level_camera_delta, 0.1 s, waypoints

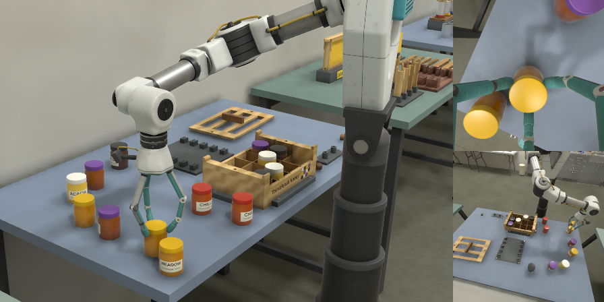R -143 731 1339, 0 100 0, 57 0 82, 47, tips 0 -30 199, 25 15 199, -26 16 199. Base. Camera 800, 1 37 93, 100 -3 0

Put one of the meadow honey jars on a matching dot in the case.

R500446501500500500485t500512497i485491496m515491496 B500499500
